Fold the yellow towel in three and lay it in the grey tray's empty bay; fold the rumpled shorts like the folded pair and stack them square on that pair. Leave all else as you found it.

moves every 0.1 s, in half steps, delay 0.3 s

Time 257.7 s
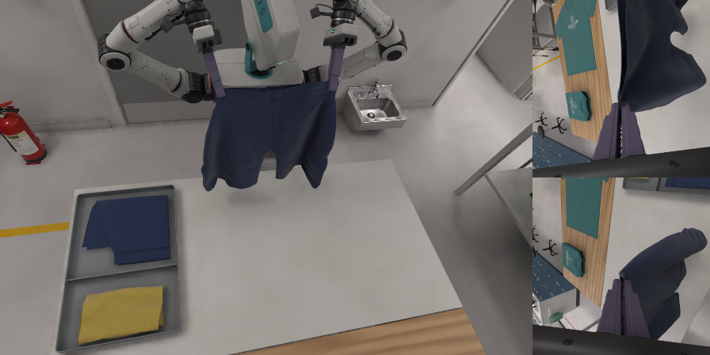C556 R484664421534575443484564575003e404661455 L566664438497576435483564575003e625660497

hold
hold
hold
hold
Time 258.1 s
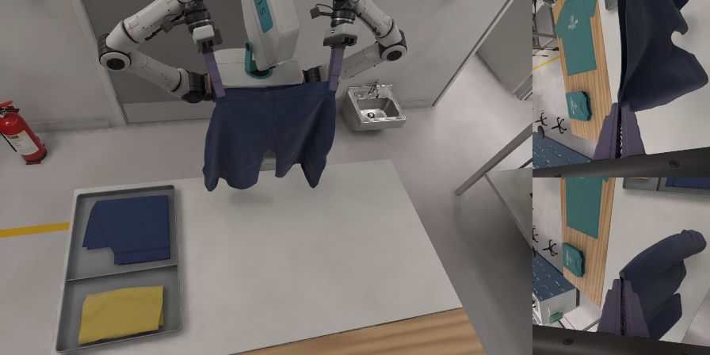C556 R484664421534575443484564575003e404661455 L566664438497576435483564575003e625660497

hold
hold
hold
hold
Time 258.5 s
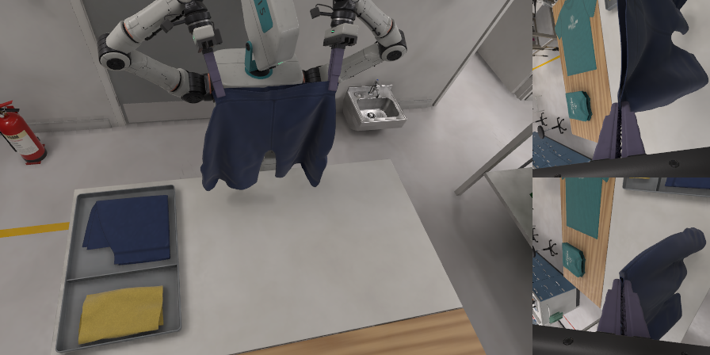C556 R484664421534575443484564575003e404661455 L566664438497576435483564575003e625660497

hold
hold
hold
hold
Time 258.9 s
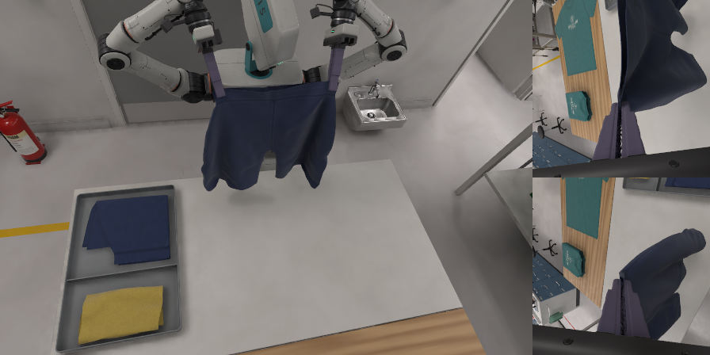C556 R484664421534575443484564575003e404661455 L566664438497576435483564575003e625660497

hold
hold
hold
hold
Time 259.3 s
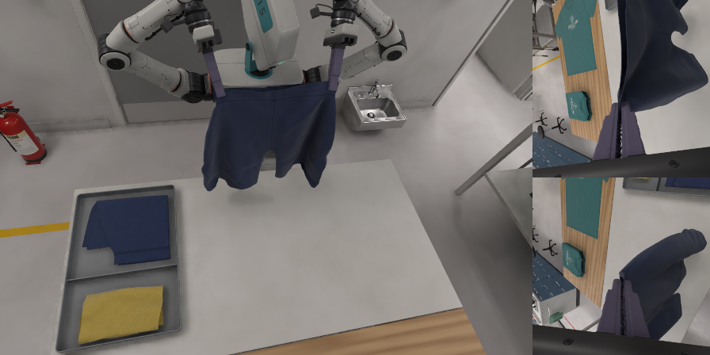C556 R484664421534575443484564575003e404661455 L566664438497576435483564575003e625660497

B498500500
B489500500
B474500501
B458500501
B449500501
B446500502
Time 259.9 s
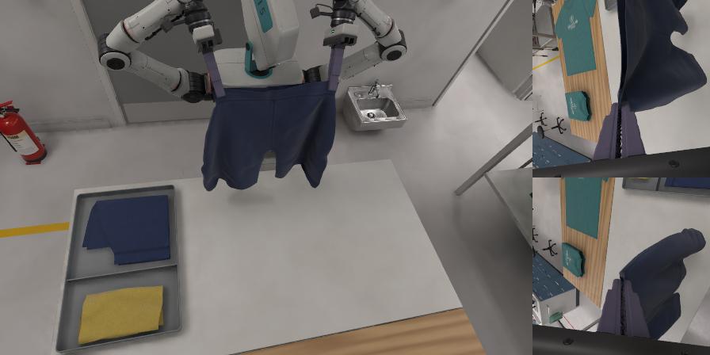C556 R484664422534575443484564575003e403661459 L565665440497576435483564575003e624660502

B450500502
B460500501
B475500500
B490500500
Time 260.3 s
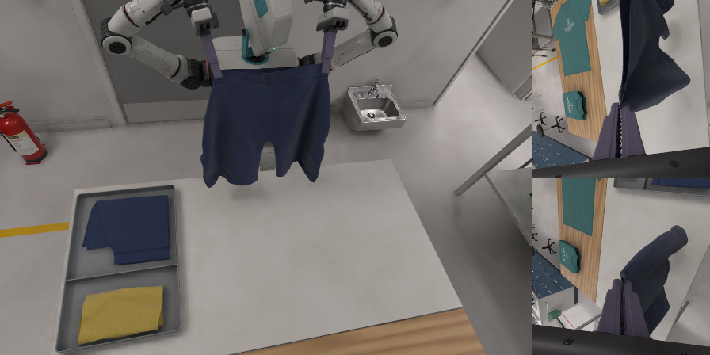C556 R480664445534575443484564575003e398661481 L561664463497576435483564575003e620660525

hold
hold
hold
hold
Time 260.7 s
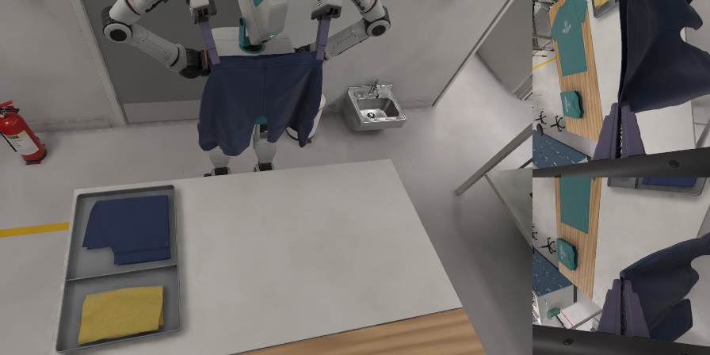C556 R478664455534575443484565575003e397661488 L559664473497575434483564575003e618660532

hold
hold
hold
hold
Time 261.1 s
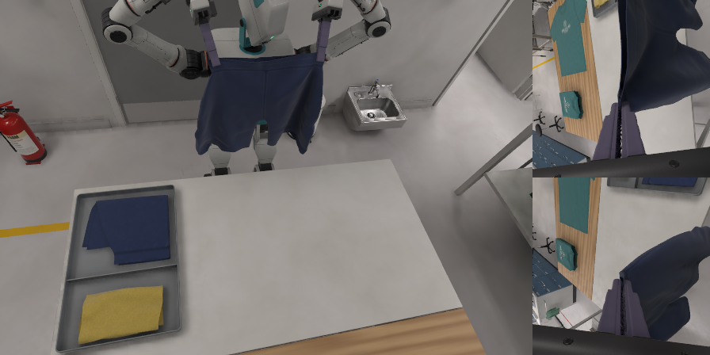C556 R478664454534575443484564575003e397661487 L559664472497576435483564575003e618660531

hold
L500500500
hold
hold
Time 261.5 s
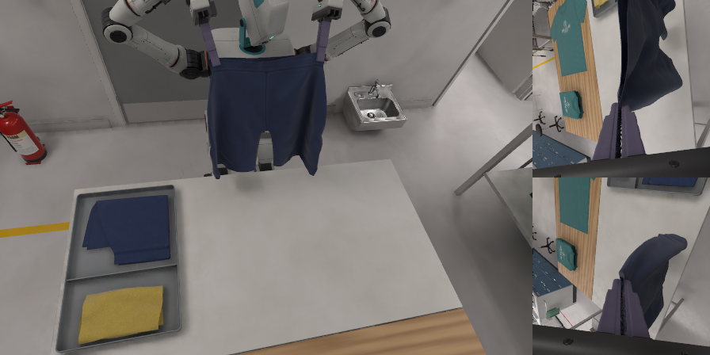C556 R478664454534575443484564575003e397661487 L559664472497576435483564575003e618660531

hold
hold
R498506506502500501500 L498506506
R497516513503502502500 L497516513503500500500
